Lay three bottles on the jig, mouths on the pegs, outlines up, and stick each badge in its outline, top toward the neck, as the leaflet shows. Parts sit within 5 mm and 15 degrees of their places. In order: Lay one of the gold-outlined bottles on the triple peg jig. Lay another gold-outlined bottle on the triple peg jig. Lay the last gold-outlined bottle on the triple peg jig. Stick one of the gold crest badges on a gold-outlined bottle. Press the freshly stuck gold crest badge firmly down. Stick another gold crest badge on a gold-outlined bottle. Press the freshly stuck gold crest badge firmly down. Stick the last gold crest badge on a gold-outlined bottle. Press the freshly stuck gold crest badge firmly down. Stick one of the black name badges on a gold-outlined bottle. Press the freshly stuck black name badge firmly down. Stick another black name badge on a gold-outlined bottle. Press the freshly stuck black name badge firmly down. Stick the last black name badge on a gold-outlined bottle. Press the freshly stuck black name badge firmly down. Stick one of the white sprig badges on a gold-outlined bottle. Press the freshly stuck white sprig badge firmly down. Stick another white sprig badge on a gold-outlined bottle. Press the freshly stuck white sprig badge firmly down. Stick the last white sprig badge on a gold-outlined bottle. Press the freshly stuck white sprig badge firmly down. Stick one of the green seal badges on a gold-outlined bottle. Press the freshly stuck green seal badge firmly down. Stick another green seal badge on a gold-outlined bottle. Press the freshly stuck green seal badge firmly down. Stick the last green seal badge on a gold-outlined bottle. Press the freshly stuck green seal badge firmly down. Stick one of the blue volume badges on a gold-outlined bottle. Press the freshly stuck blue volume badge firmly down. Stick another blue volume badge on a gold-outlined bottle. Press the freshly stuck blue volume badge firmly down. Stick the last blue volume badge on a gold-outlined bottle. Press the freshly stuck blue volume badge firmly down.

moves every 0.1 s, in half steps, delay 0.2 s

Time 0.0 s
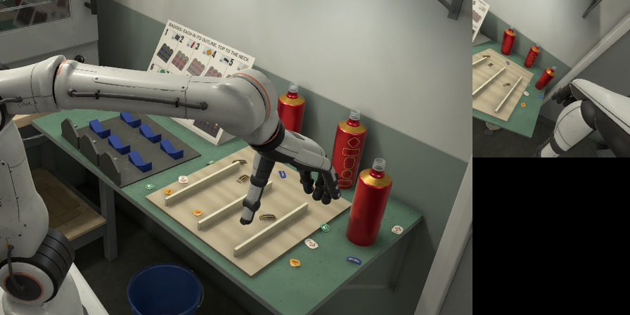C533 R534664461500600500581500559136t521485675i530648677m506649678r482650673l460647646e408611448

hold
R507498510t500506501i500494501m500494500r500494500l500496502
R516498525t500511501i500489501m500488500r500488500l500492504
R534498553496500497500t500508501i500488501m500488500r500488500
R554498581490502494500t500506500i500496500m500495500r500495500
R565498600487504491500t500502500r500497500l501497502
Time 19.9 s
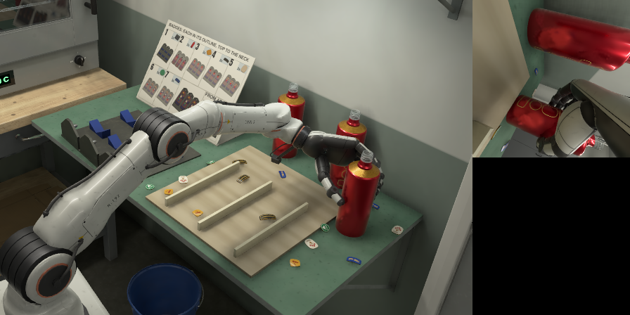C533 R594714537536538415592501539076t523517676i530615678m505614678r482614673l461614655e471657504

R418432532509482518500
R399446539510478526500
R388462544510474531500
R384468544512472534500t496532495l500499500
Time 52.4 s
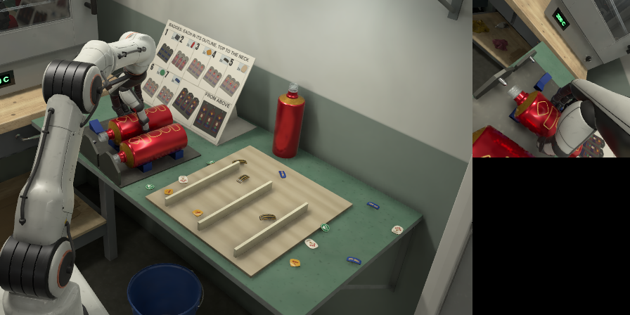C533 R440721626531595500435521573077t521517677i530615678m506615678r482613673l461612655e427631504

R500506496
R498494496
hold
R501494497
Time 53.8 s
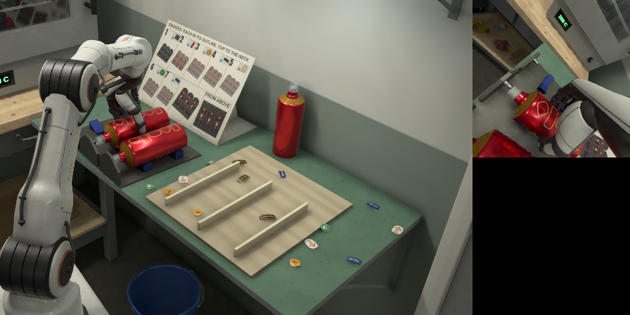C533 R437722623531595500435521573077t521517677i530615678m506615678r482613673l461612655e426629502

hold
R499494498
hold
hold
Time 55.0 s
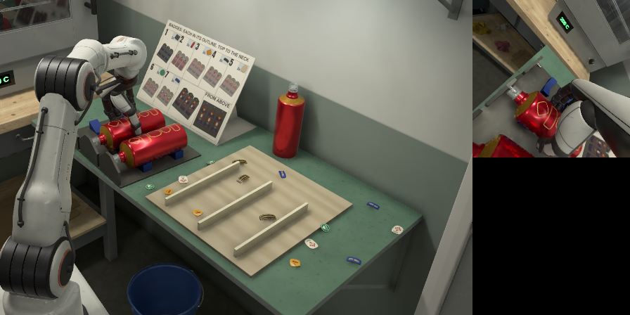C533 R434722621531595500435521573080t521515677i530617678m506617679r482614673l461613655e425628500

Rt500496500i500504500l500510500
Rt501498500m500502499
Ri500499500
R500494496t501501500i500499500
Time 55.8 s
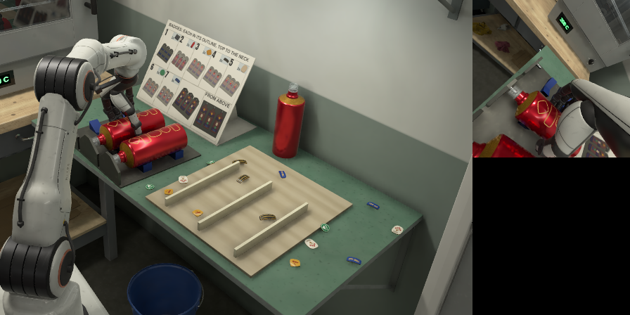C533 R434721621531595500435521573088t521512677i530621678m506621678r482622673l461625655e425628500

R490426498l500509496
R495454498l499506498
R499482498t500498500l499504499
R501494497
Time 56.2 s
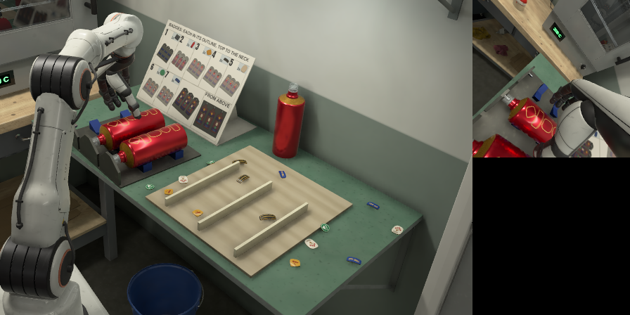C533 R432705621531595501435520574112t521500677i530633678m506634678r482634673l461633652e424626497

hold
hold
B500501500
B503509500
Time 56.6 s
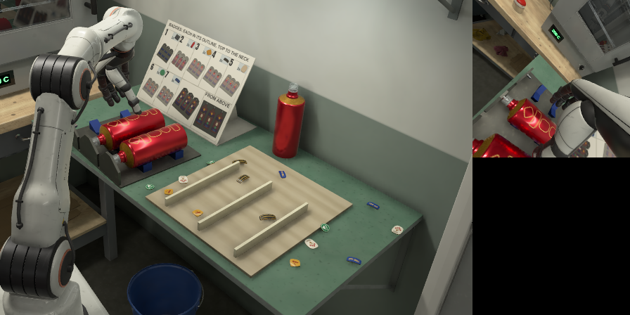C533 R432703621531595500435521573116t521498677i530634678m506635678r482635673l460637651e424626497

B507523500
B511537500
B513544500
B512543500
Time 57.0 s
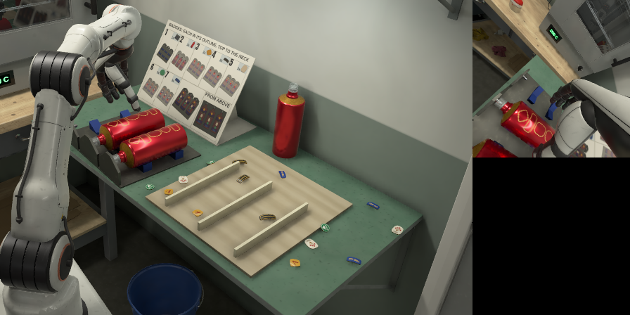C533 R430702627531595501435520574116t521498677i530634678m506635678r482635673l460637651e422626502

B510534500
B506520500
hold
hold
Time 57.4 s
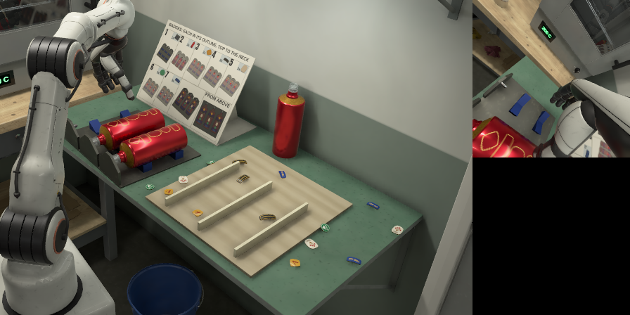C533 R423703644531595500435521573116t521498677i530634678m506635678r482635673l460637651e416626519

hold
hold
hold
hold
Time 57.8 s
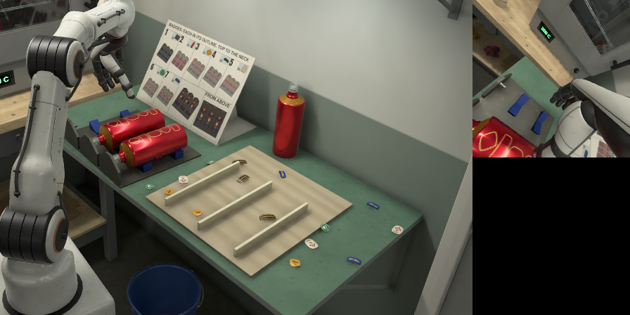C533 R424702644531595500435521573116t521498677i530634678m506635678r482635673l460637651e415626520

hold
R518494491
R542490487498504501500
R571484482495526503500
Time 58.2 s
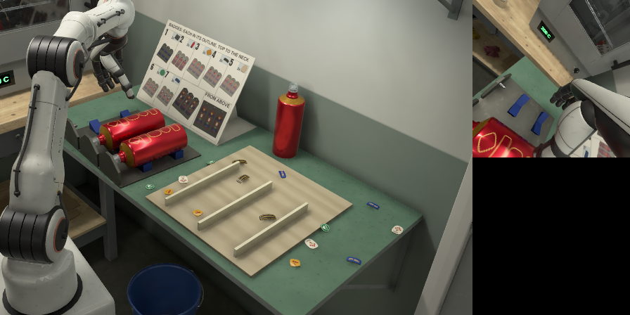C533 R424703644531595500435521573116t521498677i530634678m506635678r482635673l460637651e415626521

R592482479489548505500
R598482478488560508500
R599482480489566505500
R594482480491568504500
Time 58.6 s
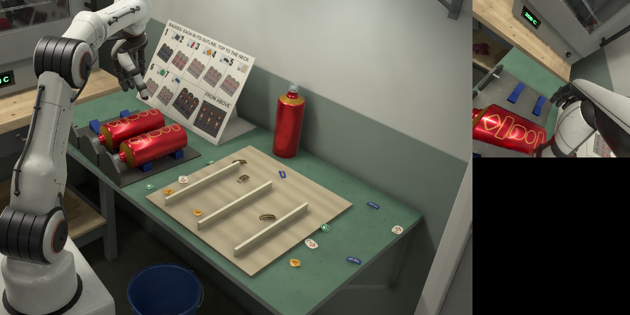C533 R440700640527596488455524586116t521498677i530634678m506635678r482635673l460637651e419626520

R587484479493568503500
R583484479496570502500
R575484480499570498500
R572486479501572497500
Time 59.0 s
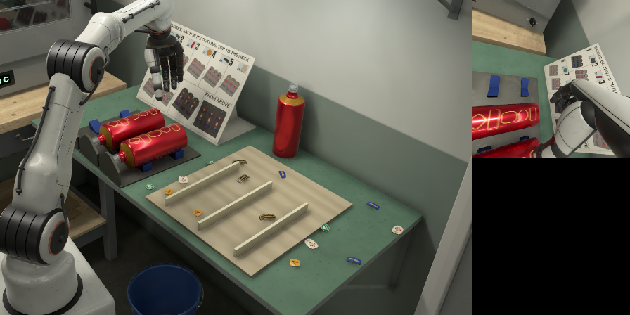C533 R460696635511595472502528596116t521498677i530634678m506635678r482635673l460637651e425628522

R568488481505570496500
R566486480508570494500
R563486479510570493500
R559488479512568492500
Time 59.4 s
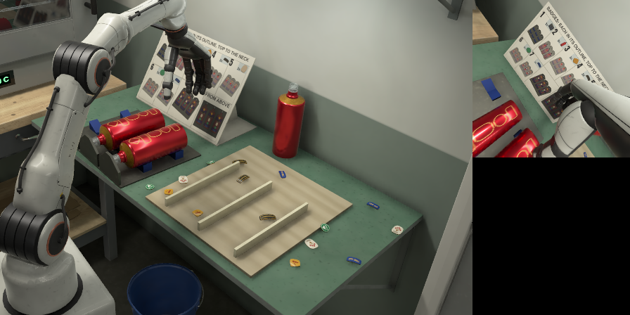C533 R475694631495596473553526581116t521498677i530634678m506635678r482635673l460637651e428629522

R556488478514566491500
R557488475517566490500
R555488476521564488500
R555488476523564487500
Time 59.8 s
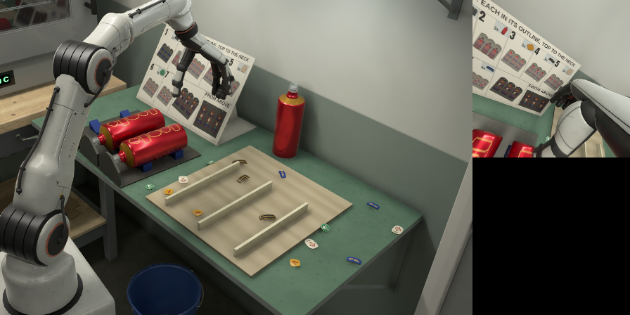C533 R488692628488599488588516545116t521498677i530634678m506635678r482635673l460637651e429628520

R557488475524564484500
R557490475525562484500
R557490475527560483500
R561492475529560482500
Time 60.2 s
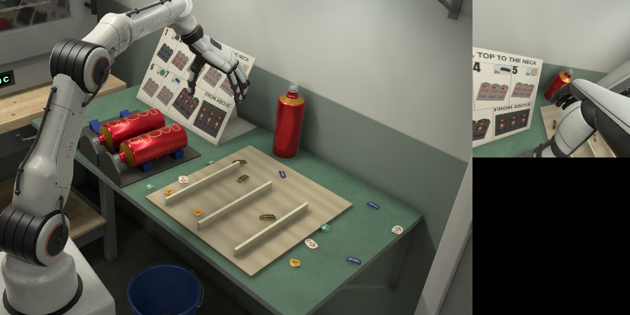C533 R501689624497599510600503500116t521498677i530634678m506635678r482635673l460637651e429626517

R564492476532558478500
R568494475534554478500
R574494474535554477500
R583494474535552475500
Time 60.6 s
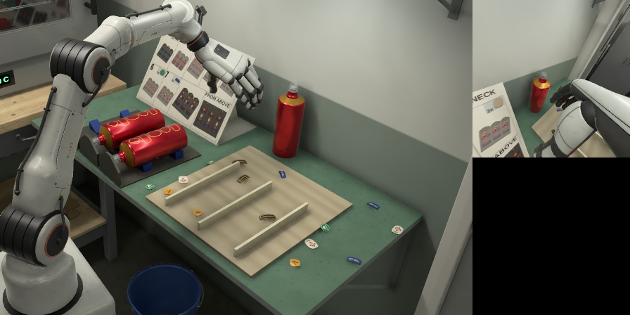C533 R516687621520593530590495456116t521498677i530634678m506635678r482635673l460637651e429625516

R586496477535546475500
R577500481530536479500
R567504486523528483500
R545504492513516490500
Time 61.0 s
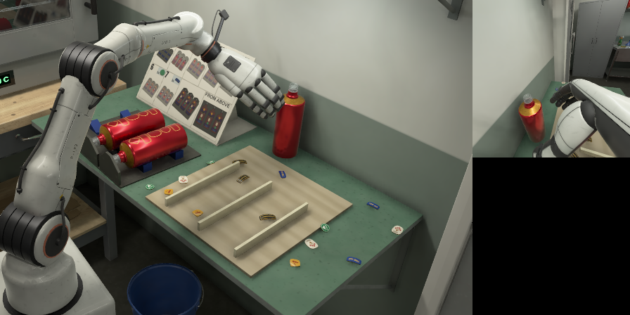C533 R536686616548577541567498426116t521498677i530634678m506635678r482635673l460637651e433628519

R522504496
R507498497
R501498497
R499498498
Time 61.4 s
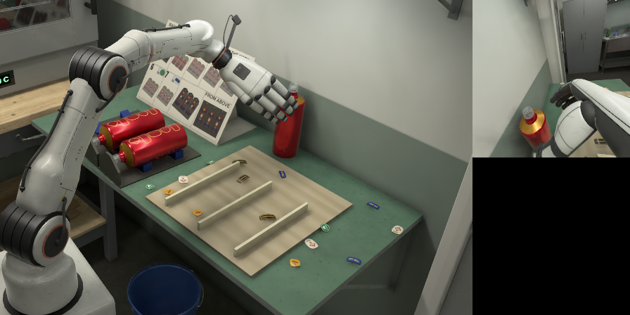C533 R545687615556571542560501420116t521498677i530634678m506635678r482635673l460637651e437632522

hold
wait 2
R508506503
R519518511
R530532521501500497500
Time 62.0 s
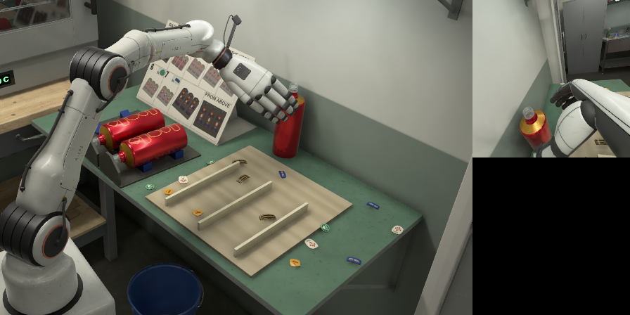C533 R545687616557571542560500420116t521498677i530634678m506635678r482635673l460637651e437632522

R537540527501500497500t500502500i500498500m500497500r500498500l500498501
R537544527t500504500i500496500m500495500r500495500l500496502
R533538524t500504500i500496500m500495500
R525526515t500504500i500495500m500495500r500495500l500496501
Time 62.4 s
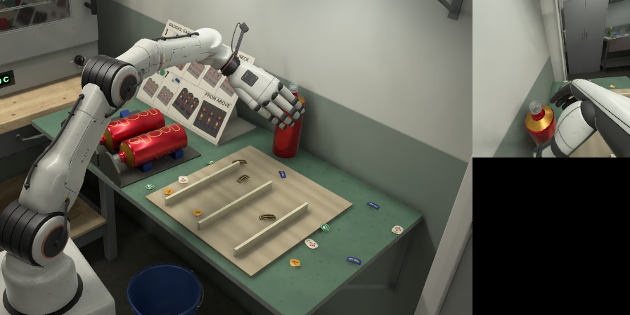C533 R552695621557571542559500419113t521499677i530633678m506633678r482634673l460636652e441639528

R514514507t500504500i500495500m500495500r500496500l500497501
R505504502t500504500l500497501
Rt500501500i500499500m500499500r500498500
Rt500508500i500496500m500498500
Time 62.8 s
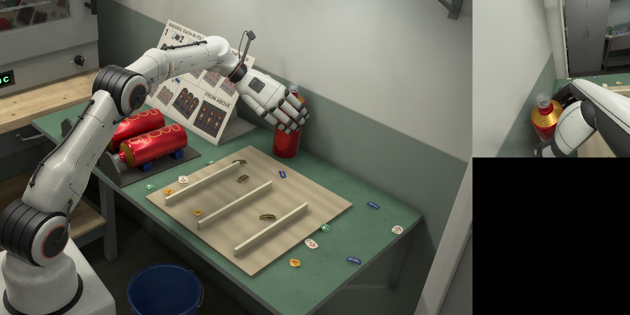C533 R557701625557571542559500420101t521504677i530627678m506627678r482628673l461631653e445647533

Rt500504500i500497500m500497500r500497500l500497501
Rt500504500i500495500m500495500r500495500l500492501
Rt500503500i500495500m500495500r500495500l500492501
Ri500495500m500495500r500495500l500495500
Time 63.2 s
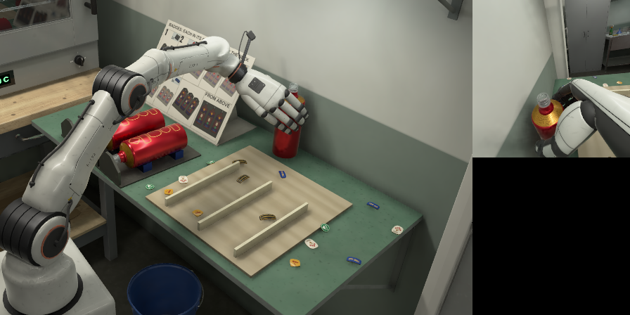C533 R557701625557570542559500420093t522510677i530623678m506624678r482625673l461628655e445647533

Rt500504500i500495500m500495500r500495500l500496500
Rt500504500i500495500m500495500r500495500l500495500
Rt500504500i501500500m499500500r500495500l500495500
Rt500504500i500501500m500501500r500495500l500496500
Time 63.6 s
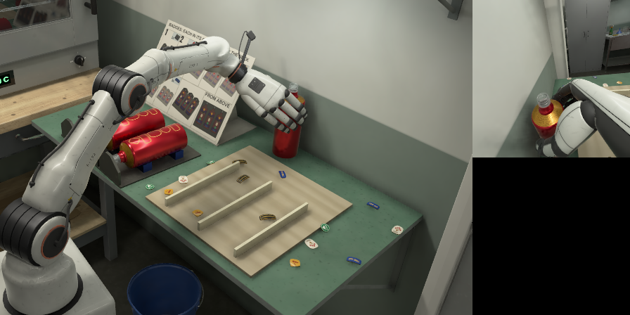C533 R557701625557570542559500420083t522513677i530618678m506618678r482619673l461619655e445647533

Rt500504500m500502500r500495500l500495500
Rt500504500r500495500l500495500
Rt500501500i500499500m500499500r500501500l500503500
Rt500511499i500493500m500496500r500501500
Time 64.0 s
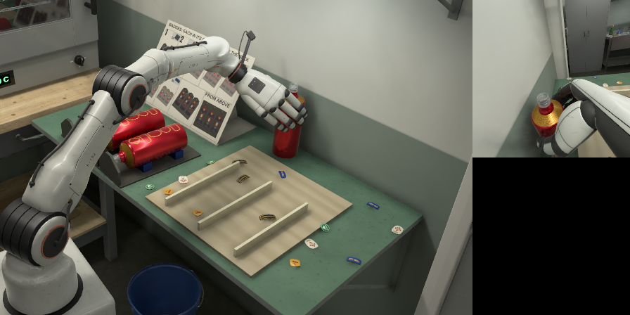C533 R557701625557570542560500420080t522517677i530618678m506619678r482613673l461612655e445647533

Rt501523497i500487499m500493499
Rt502530495i499484498m500491498r500497500
hold
R500496496t502530495i499482498m500489499r500496499l500497500
R500488491r500496499
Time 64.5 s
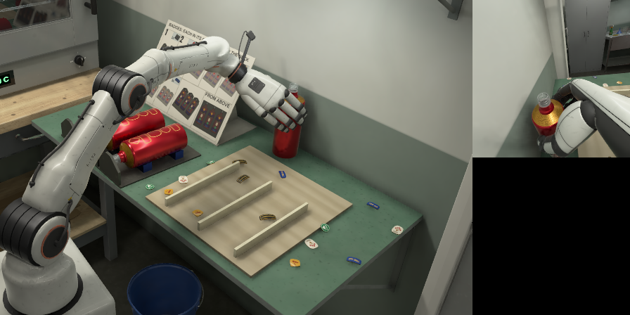C533 R557701625557570542560500420076t522520677i530617678m506618678r482613673l461616655e445647533

R500480487501500502500l500498500
R503468470496494511500
R506462453488488521500
R510460442484480532500
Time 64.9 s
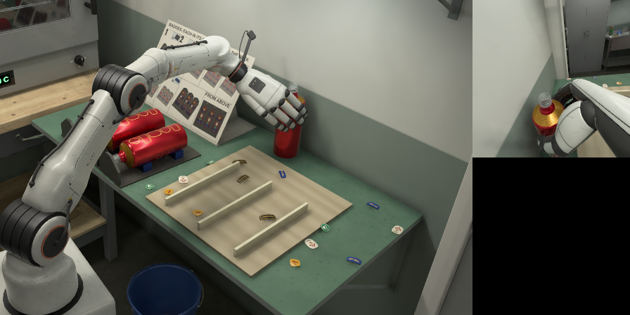C533 R557700624557571542559500420076t521520677i530617678m505618678r482611672l461614655e445646532

R511468444486474540500
R513474448488470541500
R512480450493466541500
R512484450498460538500
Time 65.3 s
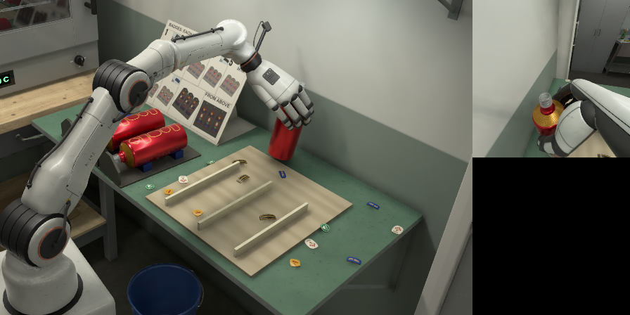C533 R558694613533585540569507428076t521520677i529616678m505618678r482611672l461614655e448640525

R514486449504456536500
R514486445513454532500
R512490446521454526500
R510490442529454515500
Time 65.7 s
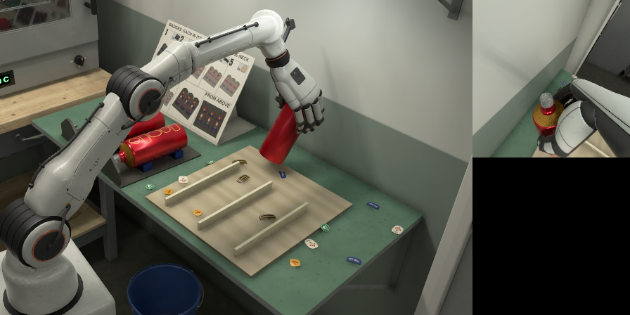C533 R558692603494591542582528451076t522520677i530617678m505618678r482610672l461614655e457641517

R508492441533456504500
R504490438536464492500
R502492439536472483500
R499494436533482476500
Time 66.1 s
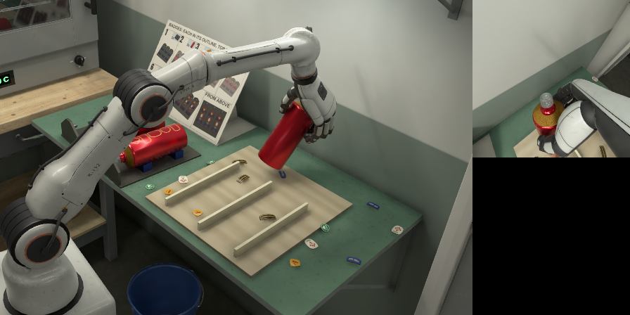C533 R559690592466579551589544490076t521520677i530617678m505618678r482610672l461614655e462635504

R498496435528490469500
R494498432523498465500
R494502430517504466500
R493510433510508469500
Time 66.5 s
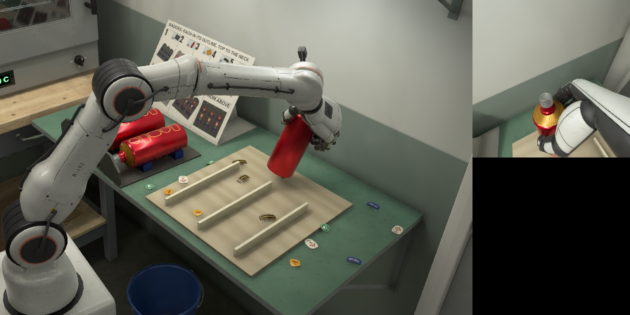C533 R560689580470571564595526516076t521520677i530617678m505618678r482610672l461614655e453624489

R496516444503510479500
R496520462501506488500
R497518479500502496500
R498514492m501488498
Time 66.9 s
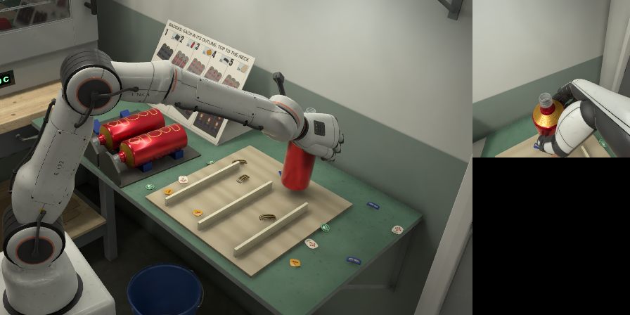C533 R561691566490570571599502512076t521520677i530616678m505618678r482610672l461614655e441617482

R499514498
R497516499
R497512499
R497506499
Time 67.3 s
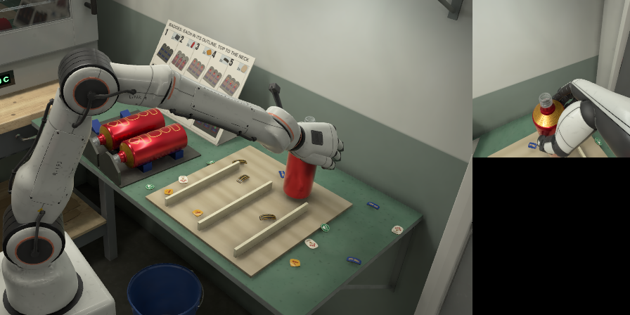C533 R561695564492570571599500512076t521520677i530616678m506618678r482610672l461614655e441617481

R496504497
R497504499t501517498i500490500m500494499r500499500
Rt500502500i500499500m500499500r500500501
Rt499499500i500501500m500501500r500501500l500501500
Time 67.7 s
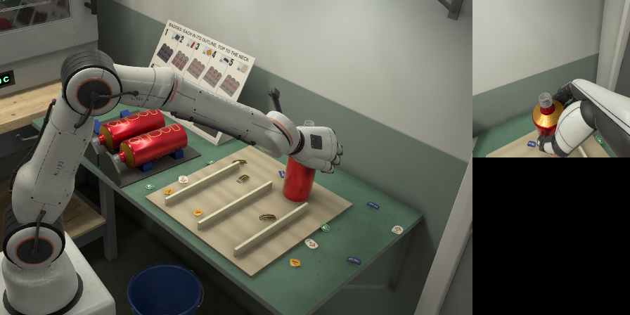C533 R561698564492570571599500512076t522520677i530616678m506618678r482610672l461614655e442617481

Rt499499500i499501500m500502500r500502500l500502500
Rt499499500i499502500m500502500r500503500l500503500
Rt499498500i500502500m500503500r500503500l500503500
Rt499490500i500508500m500507500r500512500l500511500
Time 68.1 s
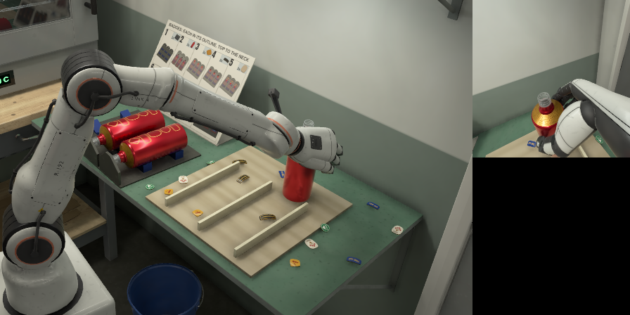C533 R561698564492570571599500512080t522518677i530619678m506620678r482612672l461615655e442617482

Rt500485500i500513500m500512500r500516500l500512499
Rt500483500i500515500m500515500r500519500l500513497
Ri500508500m500509500l500510496
Rm500503500
